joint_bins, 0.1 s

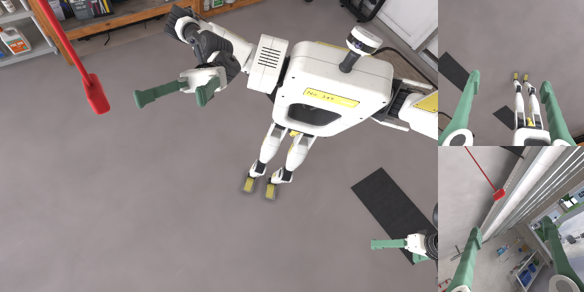R joints -14 119 62 110 -22 -53 141, 578 -455 1860, 84 -22 50, 2 -90 -43, 124. L joints 143 13 -136 62 -84 52 124, 596 291 1384, 0 0 -100, 0 -100 0, 124. Torso joints 583. Camera 833 -311 2251, -44 -6 -90, -28 96 7

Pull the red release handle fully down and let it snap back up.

done
